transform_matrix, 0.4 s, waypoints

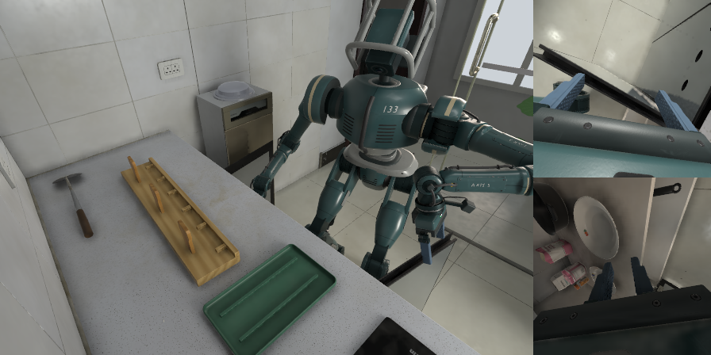R 423 -313 161, 61 8 -79, -79 -4 -61, 28. L 331 308 393, 4 33 -94, 100 -6 2, 110. Base. Camera 1060 292 1057, -64 -50 -58, -60 80 -3
right matrix: 0.076 -0.792 0.605 0.423 -0.996 -0.037 0.077 -0.313 -0.039 -0.609 -0.792 0.161; gripper: 0.028
left matrix: 0.053 0.998 0.036 0.331 0.940 -0.062 0.335 0.308 0.336 0.016 -0.942 0.393; gripper: 0.110
base: 0.000 0.000 0.000

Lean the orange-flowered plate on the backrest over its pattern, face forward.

right matrix: 0.042 -0.703 0.710 0.521 -0.999 -0.029 0.030 -0.328 0.000 -0.710 -0.704 0.042
left matrix: 0.053 0.998 0.036 0.330 0.940 -0.062 0.335 0.308 0.336 0.016 -0.942 0.393
base: 0.001 0.000 0.000
